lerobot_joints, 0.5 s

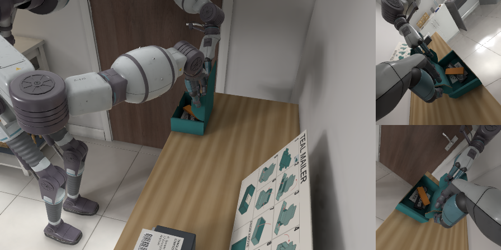R joints 96 31 -84 92 90 -53 -37, 737 47 962, 18 -1 -98, 1 100 -1, 19, tips 20 39 151, 30 74 153, 6 82 153. L joints 119 54 -117 93 128 -44 -74, 735 239 966, 18 1 -98, -1 100 1, 19, tips 20 -40 151, 30 -76 153, 6 -82 154. Torso joints 497. Base. Camera 938 -922 1593, -19 77 -60, 97 25 2
{"right_j1.pos": 96.2, "right_j2.pos": 31.5, "right_j3.pos": -84.0, "right_j4.pos": 92.1, "right_j5.pos": 89.7, "right_j6.pos": -52.8, "right_j7.pos": -36.9, "right_grip.pos": 16, "right_thumb_x.pos": 20.0, "right_thumb_y.pos": 38.7, "right_thumb_z.pos": 151.4, "right_index_x.pos": 29.8, "right_index_y.pos": 74.0, "right_index_z.pos": 152.6, "right_middle_x.pos": 6.4, "right_middle_y.pos": 82.3, "right_middle_z.pos": 153.5, "left_j1.pos": 119.4, "left_j2.pos": 53.6, "left_j3.pos": -116.8, "left_j4.pos": 92.9, "left_j5.pos": 127.7, "left_j6.pos": -43.6, "left_j7.pos": -74.5, "left_grip.pos": 16, "left_thumb_x.pos": 19.9, "left_thumb_y.pos": -40.2, "left_thumb_z.pos": 151.2, "left_index_x.pos": 29.6, "left_index_y.pos": -76.1, "left_index_z.pos": 152.8, "left_middle_x.pos": 6.1, "left_middle_y.pos": -82.3, "left_middle_z.pos": 153.6, "t1.pos": 497.3, "forward.pos": 0.0, "left.pos": 0.0, "turn_left.pos": 0.0}

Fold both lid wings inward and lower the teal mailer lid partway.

{"right_j1.pos": 96.4, "right_j2.pos": 31.6, "right_j3.pos": -84.8, "right_j4.pos": 94.5, "right_j5.pos": 85.0, "right_j6.pos": -51.3, "right_j7.pos": -28.6, "right_grip.pos": 0, "right_thumb_x.pos": 22.2, "right_thumb_y.pos": 47.6, "right_thumb_z.pos": 149.7, "right_index_x.pos": 29.8, "right_index_y.pos": 71.0, "right_index_z.pos": 151.6, "right_middle_x.pos": 6.4, "right_middle_y.pos": 77.3, "right_middle_z.pos": 152.4, "left_j1.pos": 120.7, "left_j2.pos": 54.2, "left_j3.pos": -118.4, "left_j4.pos": 95.7, "left_j5.pos": 125.2, "left_j6.pos": -39.7, "left_j7.pos": -68.3, "left_grip.pos": 0, "left_thumb_x.pos": 22.0, "left_thumb_y.pos": -48.6, "left_thumb_z.pos": 150.0, "left_index_x.pos": 29.5, "left_index_y.pos": -71.7, "left_index_z.pos": 152.0, "left_middle_x.pos": 6.2, "left_middle_y.pos": -75.6, "left_middle_z.pos": 153.0, "t1.pos": 497.0, "forward.pos": 0.0, "left.pos": 0.0, "turn_left.pos": 0.0}
